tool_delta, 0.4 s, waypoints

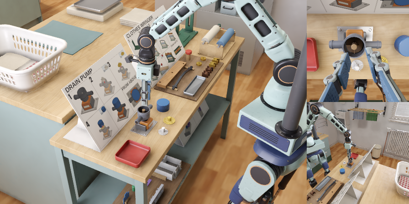R -32 899 1224, -3 100 2, 22 -1 98, 33. Camera 1051, 0 60 80, 100 0 0

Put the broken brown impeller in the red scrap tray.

R509493518501496500500
